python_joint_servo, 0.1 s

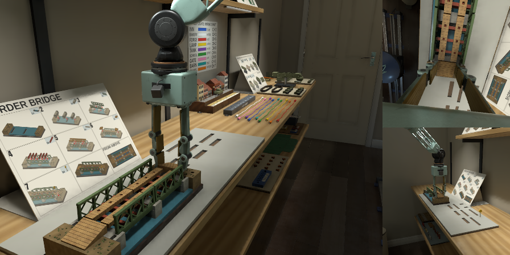R joints -22 51 81 0 48 -67, 882 339 100, 1 0 -100, 100 -1 1, 57. Torso joints 163. Camera 490 1019 430, 42 -86 -29, -90 -44 0
arm.servo_j([-0.379, 0.888, 1.406, -0.002, 0.841, -1.177])
arm.gripper.move(0.057)
torso.move(0.163)

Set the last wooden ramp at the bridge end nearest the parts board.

arm.servo_j([-0.379, 0.893, 1.407, -0.002, 0.834, -1.177])
arm.gripper.move(0.052)
